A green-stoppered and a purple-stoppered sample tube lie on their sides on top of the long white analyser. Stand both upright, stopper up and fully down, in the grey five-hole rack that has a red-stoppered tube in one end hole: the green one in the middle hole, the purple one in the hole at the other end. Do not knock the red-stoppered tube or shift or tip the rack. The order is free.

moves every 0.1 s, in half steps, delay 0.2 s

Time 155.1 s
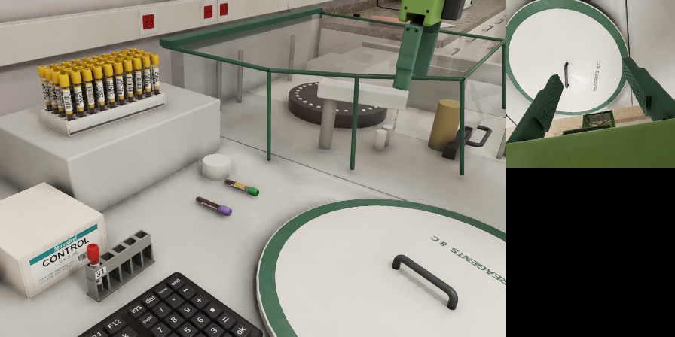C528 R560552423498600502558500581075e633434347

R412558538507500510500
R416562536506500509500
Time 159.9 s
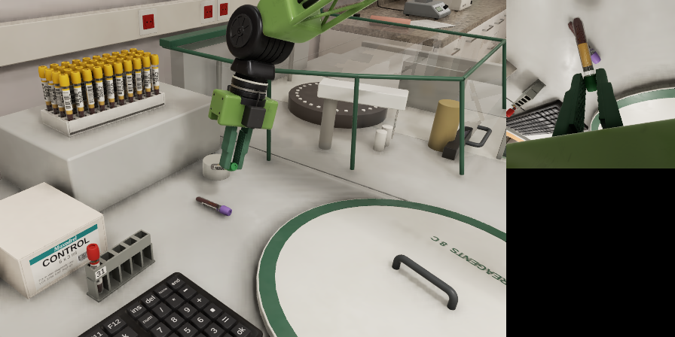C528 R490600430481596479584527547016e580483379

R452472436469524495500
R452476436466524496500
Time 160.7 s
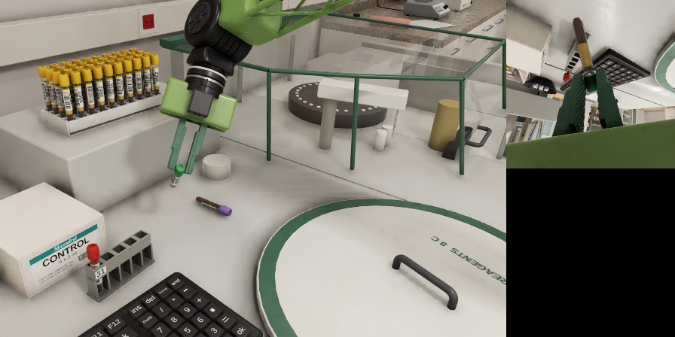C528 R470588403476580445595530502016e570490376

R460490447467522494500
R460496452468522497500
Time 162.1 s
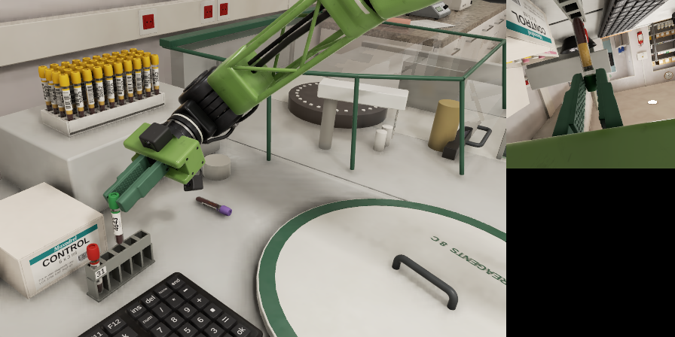C528 R451587379448537423583500444016e563498374

hold
hold
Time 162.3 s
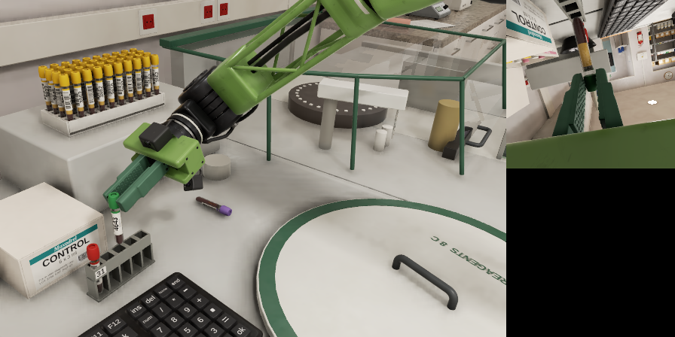C528 R451587379448537423583500444016e563498374

R499508502
R499514502
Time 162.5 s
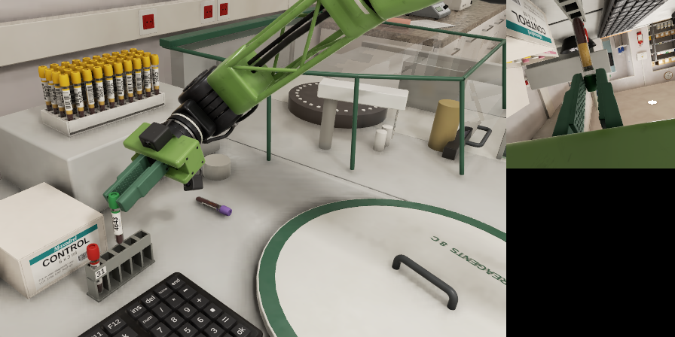C528 R451587379448537423583500444016e563498374

R499522502
R500526500
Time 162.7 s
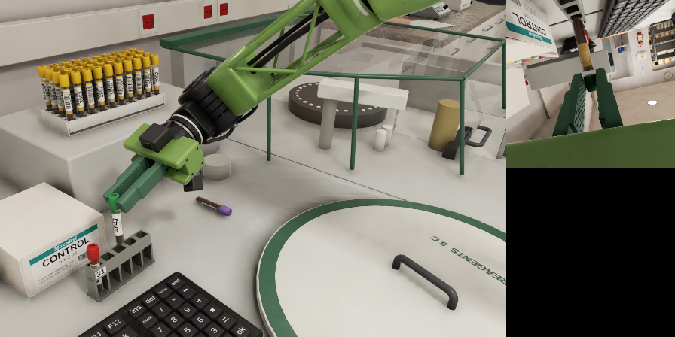C528 R451588379448537423583500444016e563498374

R500536500
R500542500
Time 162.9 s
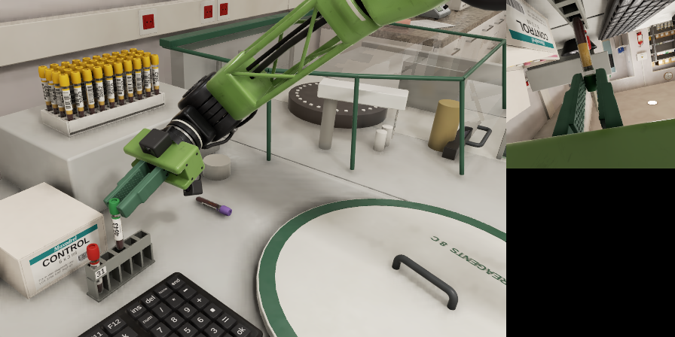C528 R451590379448537423583500444016e562500375

R500544500
R500538500
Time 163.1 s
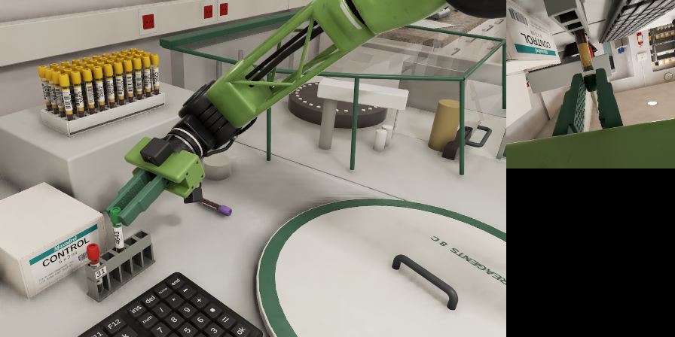C528 R451595379448537423583500444016e561502376

R500528500
R500518500
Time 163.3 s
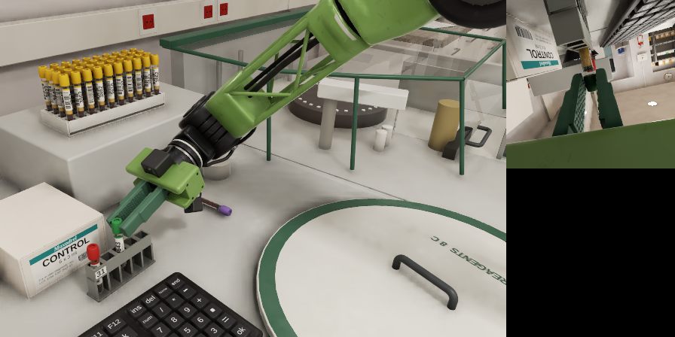C528 R451599379448537423583500444016e560504376

R500508500
hold
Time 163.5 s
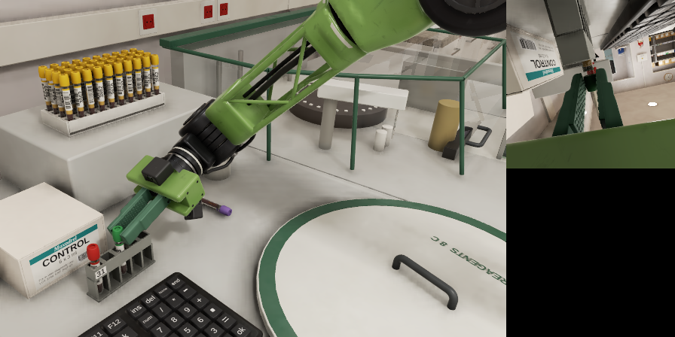C528 R451602379448537423583500444016e559506377

hold
hold
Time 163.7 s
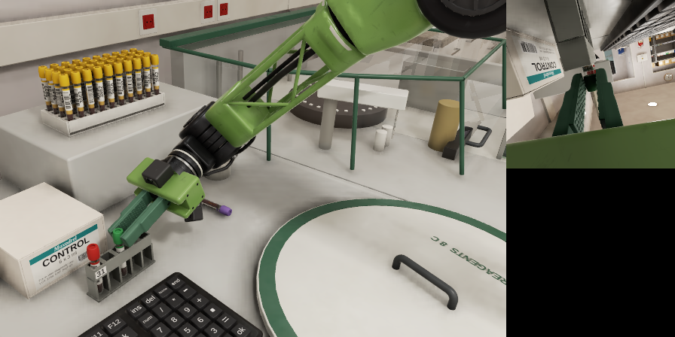C528 R451603379448537423583500444016e559507377

R500498500500500500520
hold
R500500500
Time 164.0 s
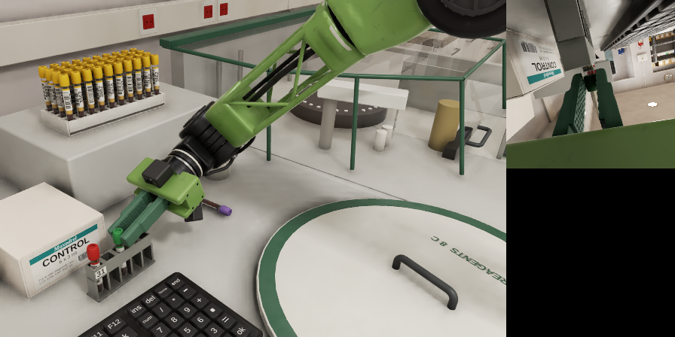C528 R451603379448537423583500444016e559507377

hold
hold
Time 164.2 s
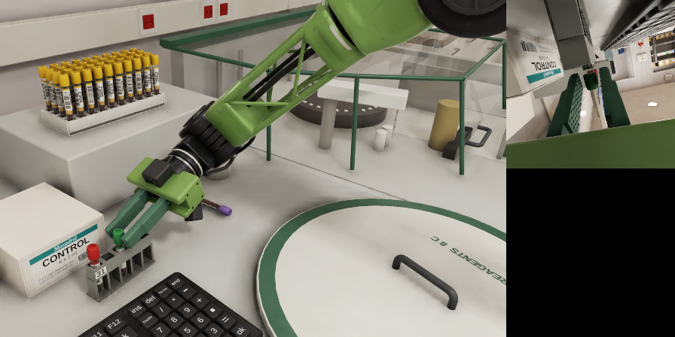C528 R451602379448537423583500444031e559507377

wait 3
R505492506509494501500
R511486515518486503500
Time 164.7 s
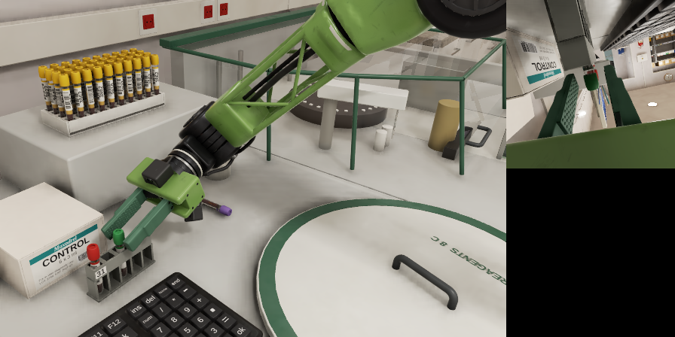C528 R451602379448537423583500444036e559507377

R518484523525480506500
R520490527528478505500
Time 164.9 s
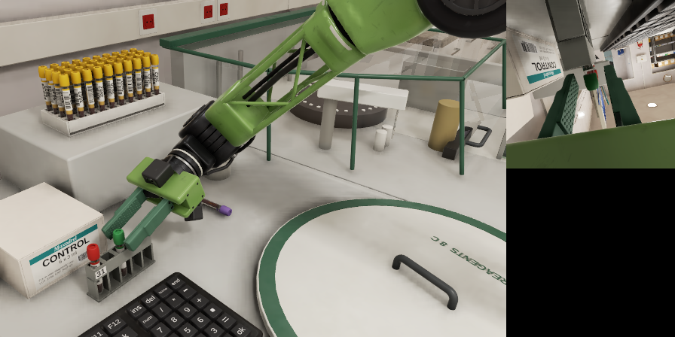C528 R451602379449539423584502445036e559506377

R522490528531478505500
R525490530531478505500
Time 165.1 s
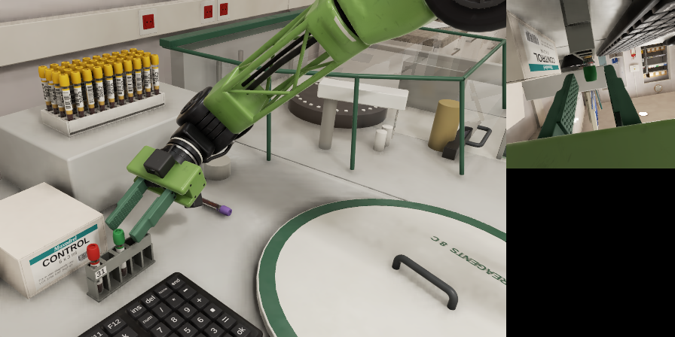C528 R453600382454544423587508452036e560505377

R527494534531478505500
R529496538531478505500
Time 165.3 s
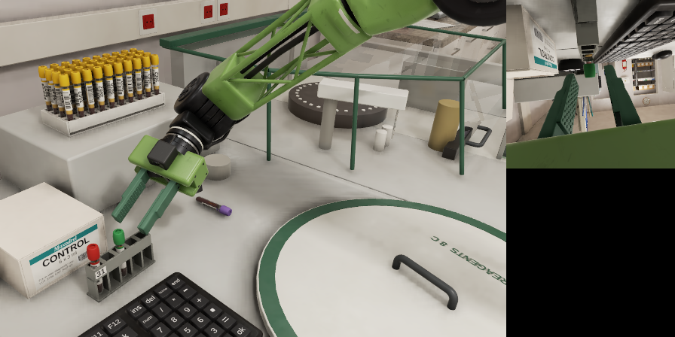C528 R455599385459552425591515460036e561503377

R529498538533478506500
R531500539534476504500
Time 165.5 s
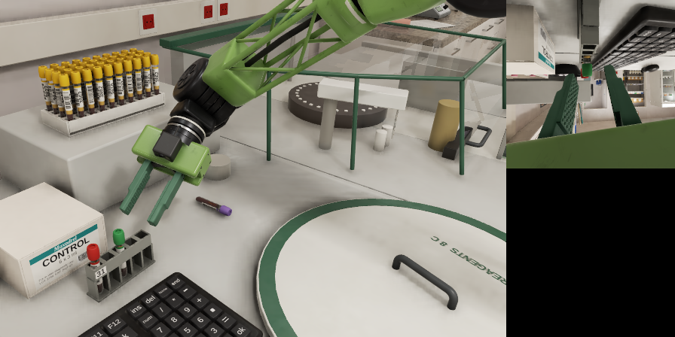C528 R458598388464559428593521470036e563501377

R533502540532476503500
R531502542531478505500
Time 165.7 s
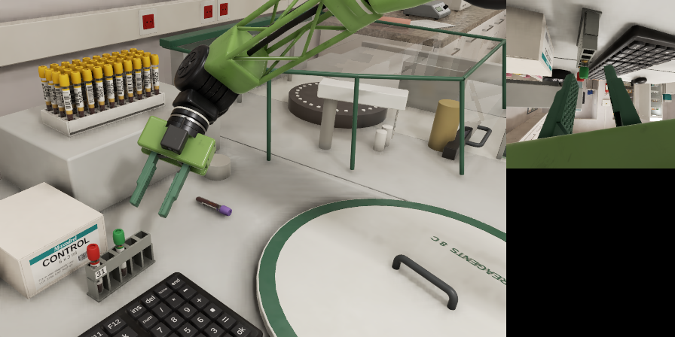C528 R461598392467565432594525478036e564499377

R533504543531478505500
R534508542531478505500
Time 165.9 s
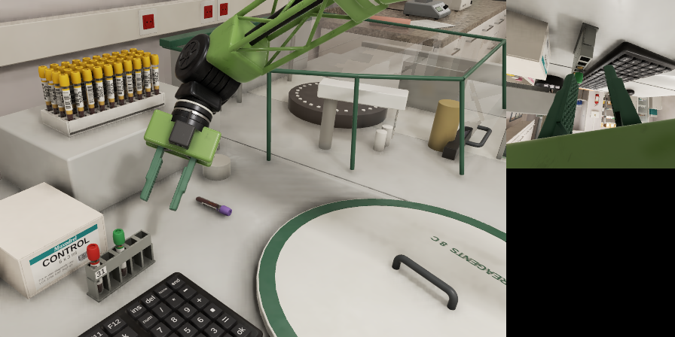C528 R465598397472574439595529492036e566497377

R534510542531478505500
R533508543532478503500
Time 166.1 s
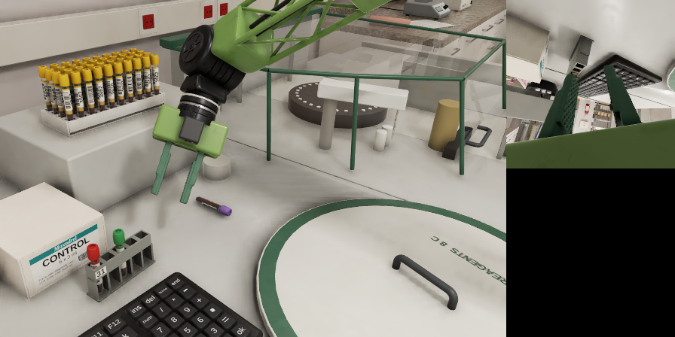C528 R468598402475580445595532504036e567495377

R531508542532478503500
R530514541531478505500
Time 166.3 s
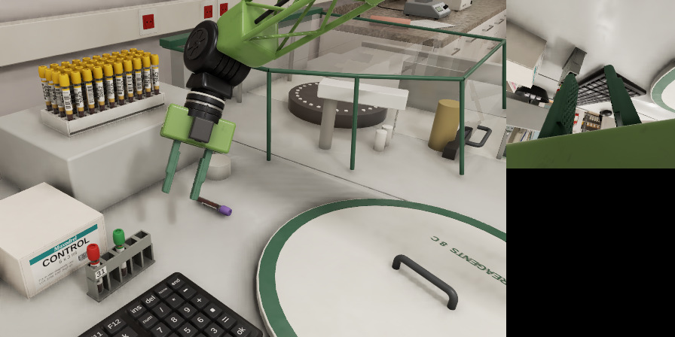C528 R472600406478585452593533515036e569492376

R531514539533476506500
R529512538533476506500
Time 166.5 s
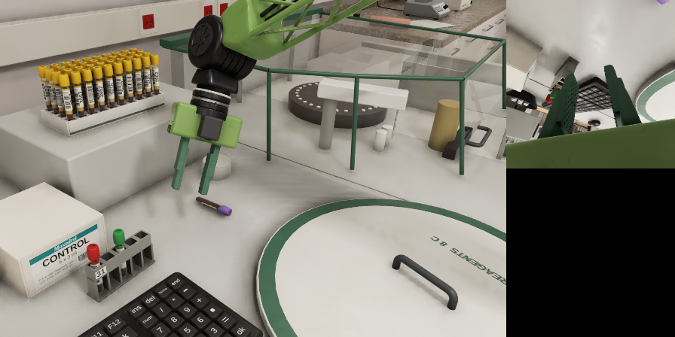C528 R475601411480590461591532526036e571490375

R526514536531478505500
R526518536532478503500
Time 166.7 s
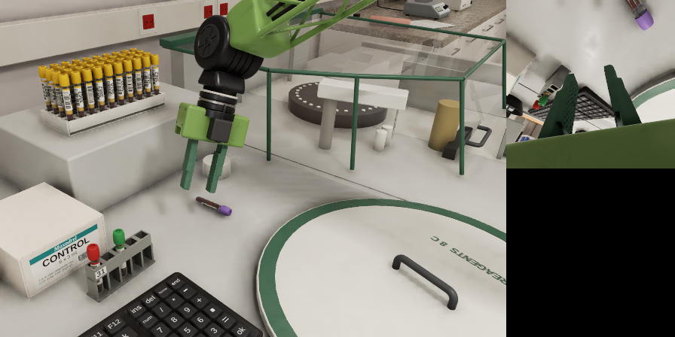C528 R479602415481593470587531538036e572487375

R524518532534478504500
R520514527533478506500
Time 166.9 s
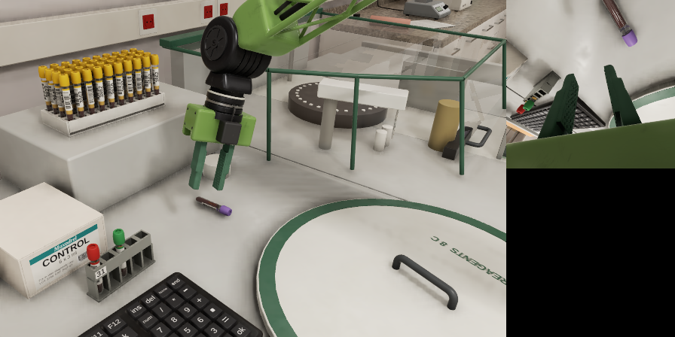C528 R481604419481596479583528548036e574485374

R517518524531478505500
R515520523531478505500
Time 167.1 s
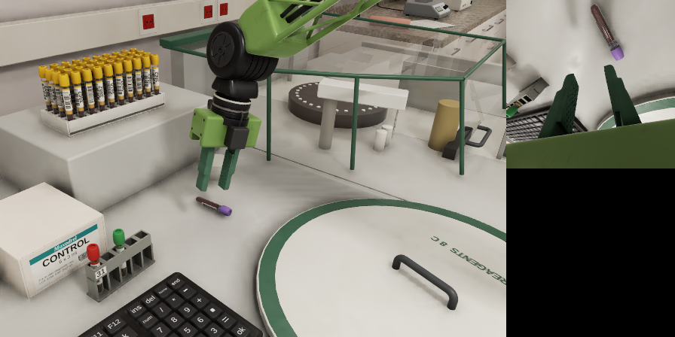C528 R484606423480597489578523558036e575482372

R512520518533478506500
R508518513531478505500
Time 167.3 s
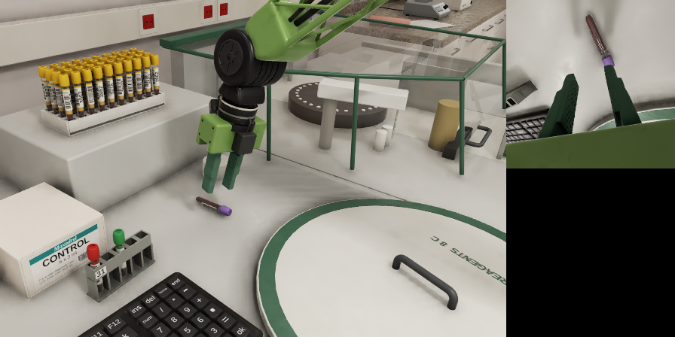C528 R486608426479598498573517567036e576480371

R504518508527482504500
R502516504522486503500
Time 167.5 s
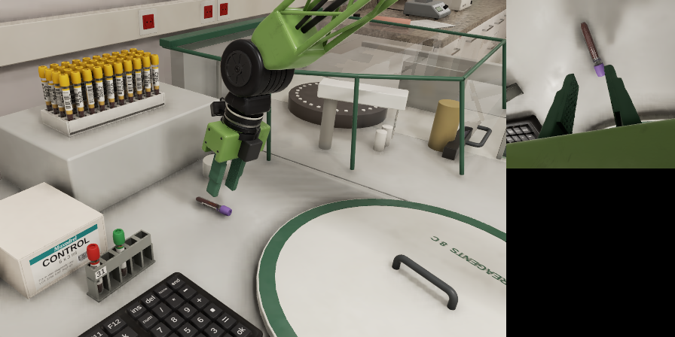C528 R487610428476597507566511574036e577478369

R500508503513492502500
hold
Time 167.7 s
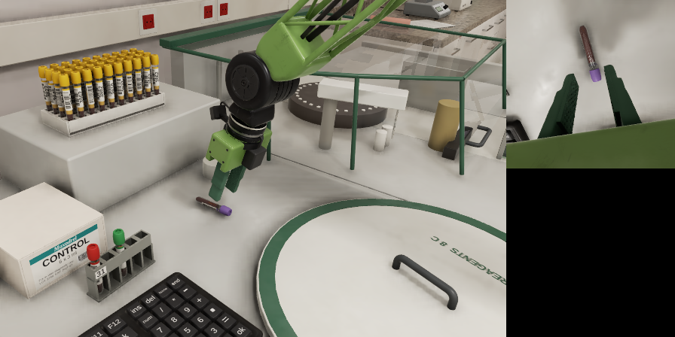C528 R488612429474595515560504580036e577477368

hold
hold
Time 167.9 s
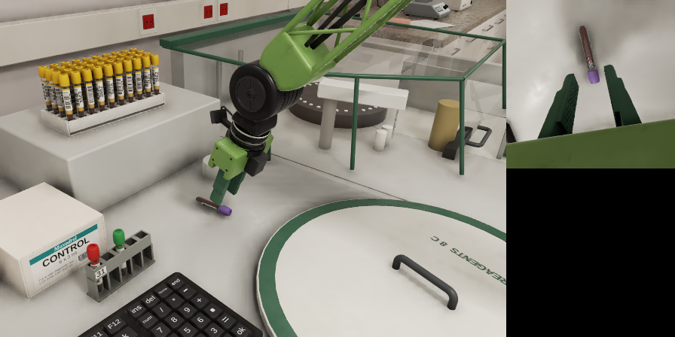C528 R488613429472594519558500582036e577477367

R500516500
R500530500500500500490
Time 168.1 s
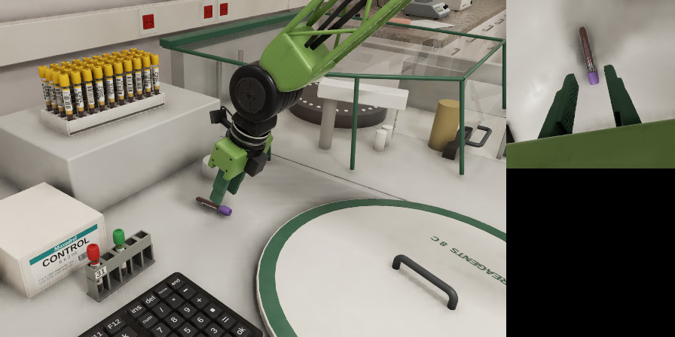C528 R488613429472594520558500582036e577477367

R500538500
R500534500
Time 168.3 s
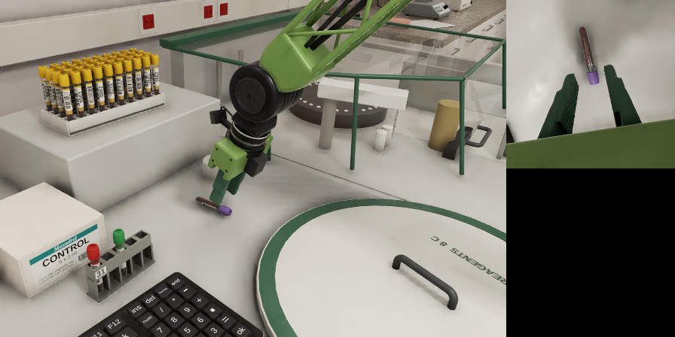C528 R488614429472594520558500582036e576478367

R500524500
R500514500
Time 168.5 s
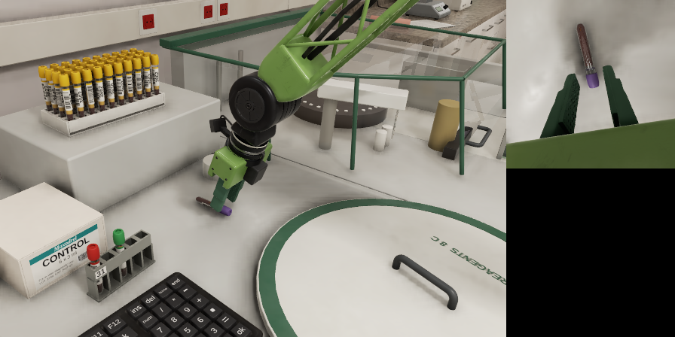C528 R488618429472594520558500582027e575480368

hold
hold
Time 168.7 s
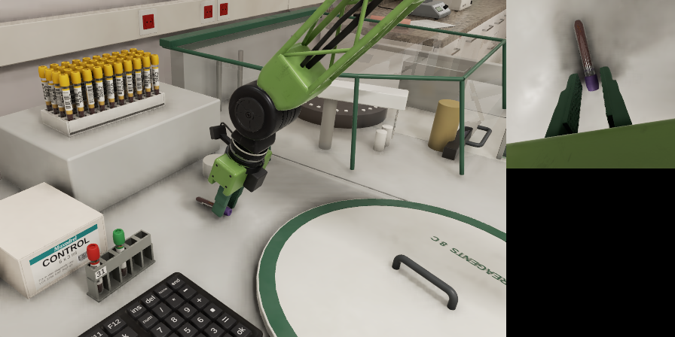C528 R488621429472594520558500582026e574481369

R500502500500500500474
hold
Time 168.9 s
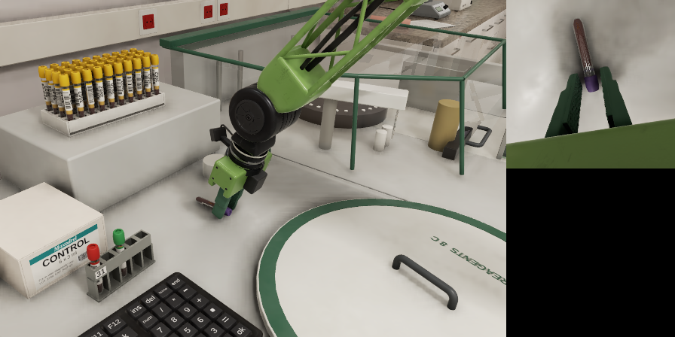C528 R488621429472594520558500582026e574481369

hold
hold
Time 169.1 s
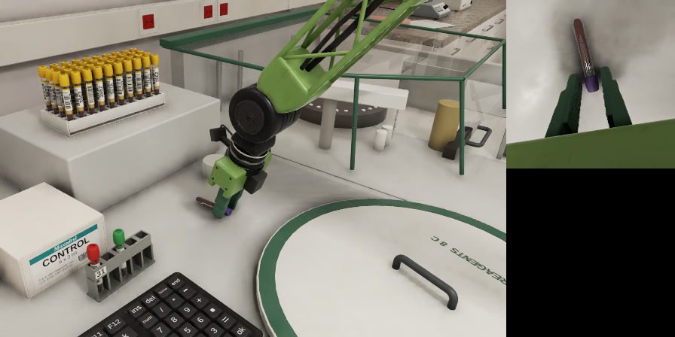C528 R488621429472594520558500582025e574482369

hold
hold
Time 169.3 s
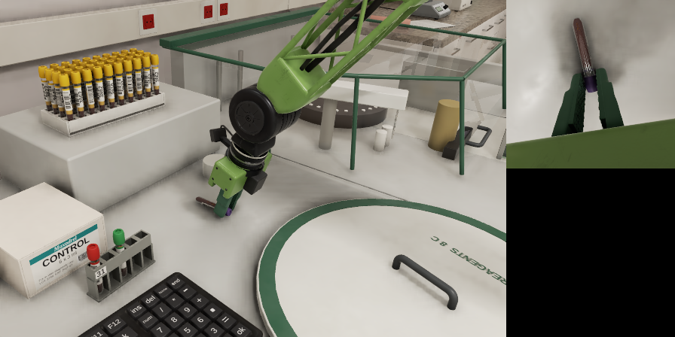C528 R488622429472594520558500582016e574482369

hold
hold
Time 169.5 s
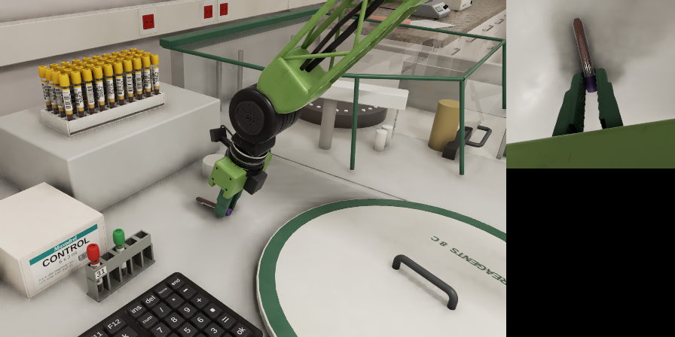C528 R488622429472594520558500582016e574482369

R501482498491506499500
R498462496482514497500
R497452490475518497500
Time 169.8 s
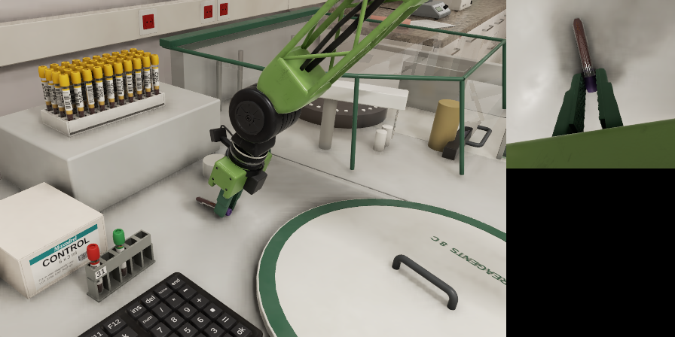C528 R488622429472594520558500582016e574482369

R490454486471520496500
R488456482467522494500
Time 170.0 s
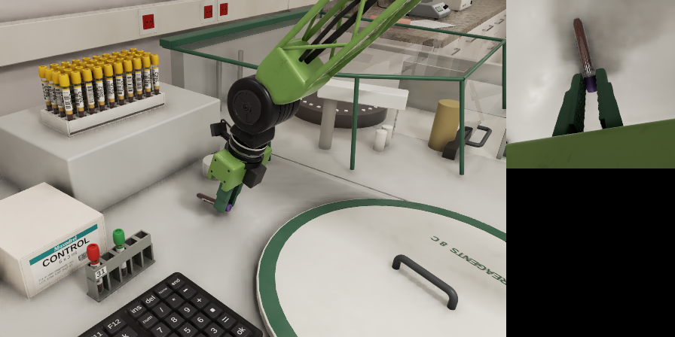C528 R488618429474595515562504579016e575480369

R486456478467524494500
R481458474469524495500
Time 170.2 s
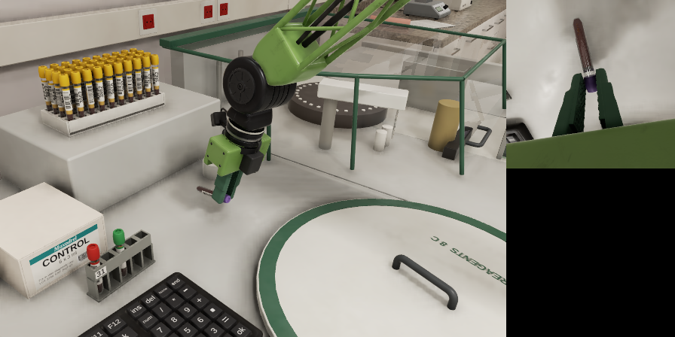C528 R487613427476597507567511573016e576480370

R478460472468522497500
R478464469466522496500
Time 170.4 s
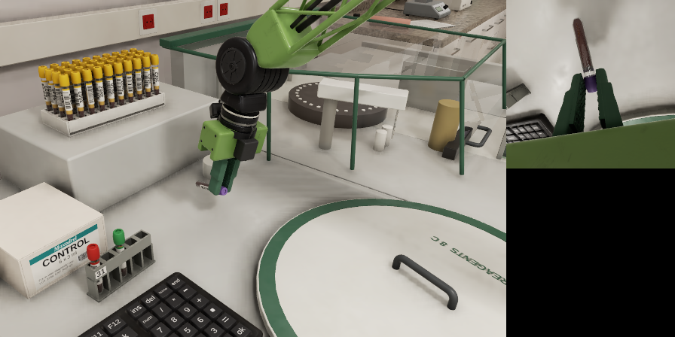C528 R486608425479598498574518565016e576480371

R476466468466522496500
R473468466469524495500
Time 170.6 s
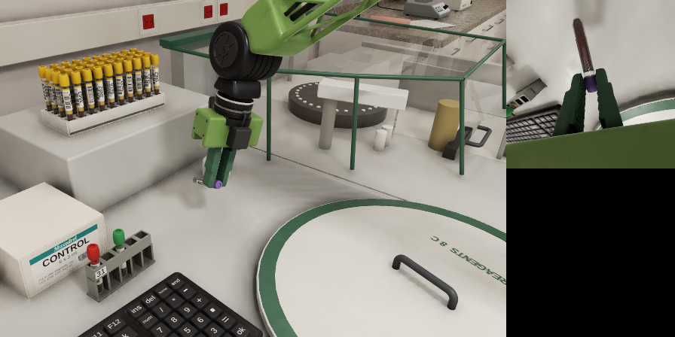C528 R483604422480597488579523556016e576481371

R474470464469524495500
R472470463468522497500
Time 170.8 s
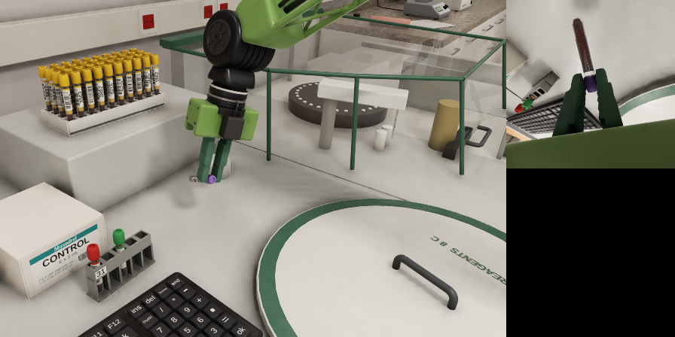C528 R481600418480596478584528546016e575483373

R470472464468522497500
R471476462466524496500
